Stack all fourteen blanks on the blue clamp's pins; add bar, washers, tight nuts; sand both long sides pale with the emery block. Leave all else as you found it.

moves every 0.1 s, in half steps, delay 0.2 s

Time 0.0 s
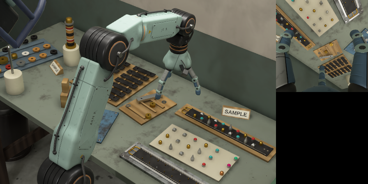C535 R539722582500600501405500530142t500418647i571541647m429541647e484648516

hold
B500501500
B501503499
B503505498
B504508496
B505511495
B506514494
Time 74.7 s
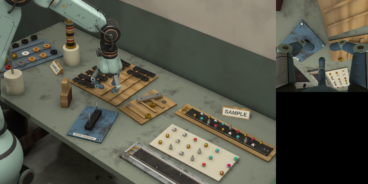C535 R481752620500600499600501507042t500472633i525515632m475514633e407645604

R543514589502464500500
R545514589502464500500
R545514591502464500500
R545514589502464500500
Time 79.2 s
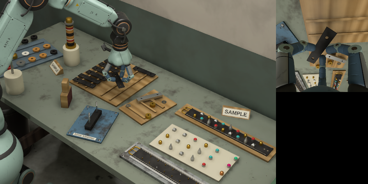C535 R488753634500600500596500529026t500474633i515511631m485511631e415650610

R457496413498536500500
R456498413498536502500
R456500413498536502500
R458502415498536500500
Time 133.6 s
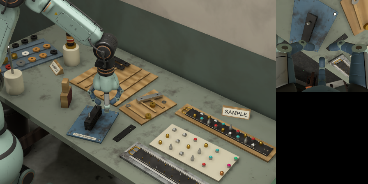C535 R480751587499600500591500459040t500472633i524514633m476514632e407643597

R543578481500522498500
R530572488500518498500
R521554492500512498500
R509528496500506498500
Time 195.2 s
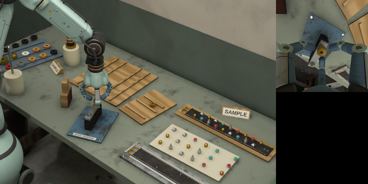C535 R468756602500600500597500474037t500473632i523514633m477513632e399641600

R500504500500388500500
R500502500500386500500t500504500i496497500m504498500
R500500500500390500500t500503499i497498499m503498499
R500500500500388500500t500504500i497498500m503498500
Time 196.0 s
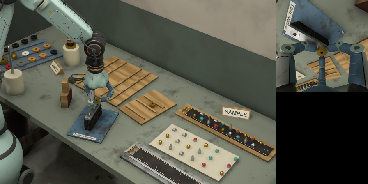C535 R468757602500600500515500599029t500477632i520511632m480511632e400641600

R498500500500434500500t500504500i496497500m504498500
R500500500500478500500t500498499i501500500m504498500
Rt500500499i500499500m500499500
Rt500502498i497498498m502499498
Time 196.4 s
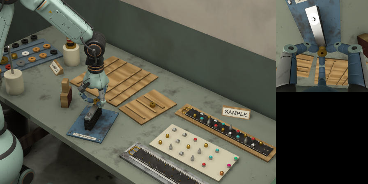C535 R468757602500600500448500585021t500482633i516509633m484509633e400641600

R500500500500508500500i495498497
R500500500500546500500t500505498i493496496m505497497
R500500500500588500500t500505497i492496495m506496496
R500500502498608500500t500505497m507496495
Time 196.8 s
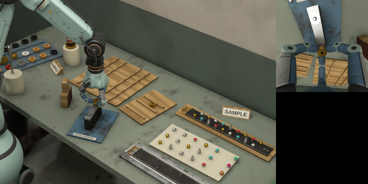C535 R468757602500600500449500586020t500482632i516509632m485509632e400641600

R500498502498612500500t500506497i491496495m507495495
R500498500500610500500i490496494m508495494
R500498500500612500500t500507496
R500498500498614500500m509495494
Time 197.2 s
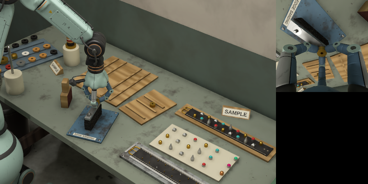C535 R468757602500600500520500598018t500482632i515508632m486508631e400641600

R500498502498614500500
R500498502500610498500
R500498500500612498500
R500498500500612500500
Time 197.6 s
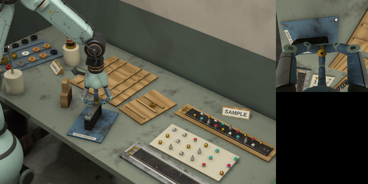C535 R468757602500600500586500551018t500483632i515508632m486508632e400641600

R500498500498610500500
R500498500498612500500
R500498502500612500500
R500498500500610500500
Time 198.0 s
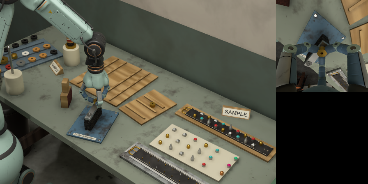C535 R468757602500600500595500470018t500483632i515508632m486508632e400641600

R500498500498612500500
R500498500498612500500m509493493
R500498500500612498500
R500498500500610498500
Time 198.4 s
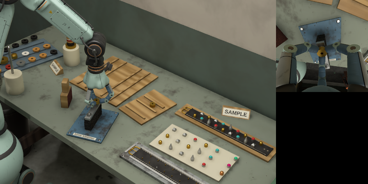C535 R468757602499600500542500409018t500483632i515508632m485509632e400641600

R500498502498612500500
R500498502498612500500
R500498502500612500500t500504497i492497495m507495495
R500498502500612500500t500501499i497499498m503498498
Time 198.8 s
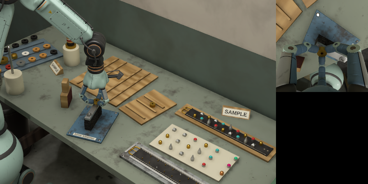C535 R468757602500600500460500408018t500483632i515508632m485508632e400641600

R500498500498596500500t500499500i501500500m499500500
R500498502498518500500t500497500i503501500m497501500
R500498502500434500500t500496500i503502500m497501500
R500500500502396500500t500497500
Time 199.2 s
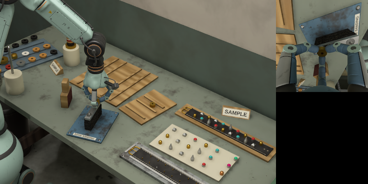C535 R468757602500600500407500464020t500482632i516509632m485509632e400641600

R500500498502390500500
R500500500500388500500m499501500
R500500500500388500500
R500500500500388502500
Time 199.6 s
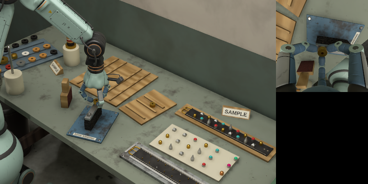C535 R468757602500600500455500411026t500479632i519510632m482510632e400641600

R500500500500390502500
R500502500502390500500
R500500500502390500500
R500500500502388500500
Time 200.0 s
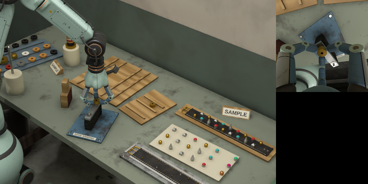C535 R468757602499600500527500404027t500478632i519511632m481511632e400641600

R500500500500386500500
R500500500500388500500
R500500500500390502500
R500500500500390502500
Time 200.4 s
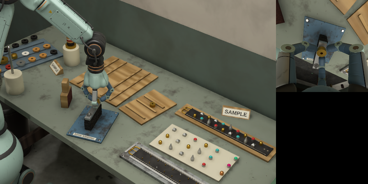C535 R468757602500600500590500456027t500478632i519511632m481511632e400641600

R500500500502388500500
R500500500502388500500
R500500500500388500500
R500500500500390500500
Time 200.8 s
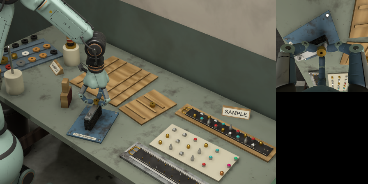C535 R468757602500600500593500536027t500478632i519511632m481511632e400641600

R500500500502388500500
R500500500502390500500
R500500500500388500500t500505500i496498500m504498500
R500500500500388500500
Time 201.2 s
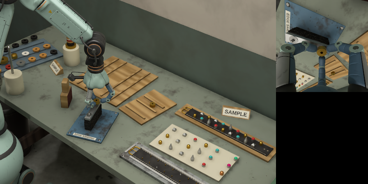C535 R468757602500600500525499597027t500478632i519511632m481511632e400641600

R500500500500396500500i496498500
R500500500500436500500t500498500i501500500m504498500
R500500500500478500500t500501499i497498498m502499499
Rt500504497i494496495m505497496
